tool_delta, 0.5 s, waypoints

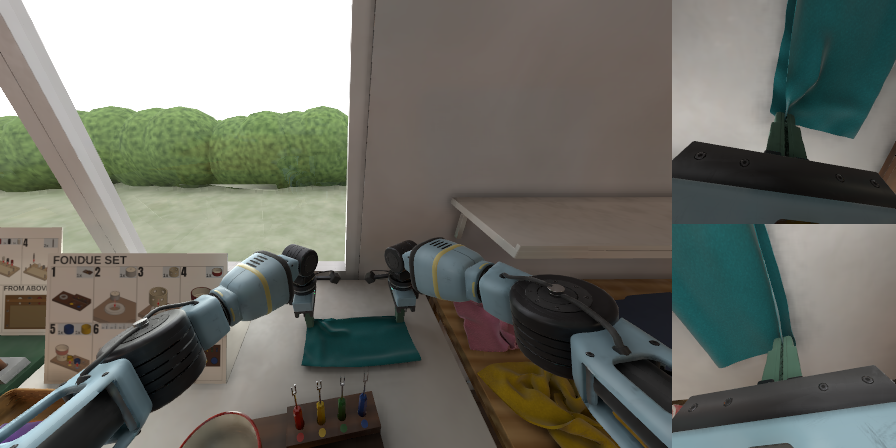R 185 552 447, 7 99 -8, 0 8 100, 2. L -74 553 431, 8 99 -8, 1 -8 -100, 2. Base. Head 0 29. Camera 577, 0 48 88, 100 0 0

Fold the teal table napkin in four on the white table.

R499504491498500500527 L501494492501500500527 B500500500 E501500
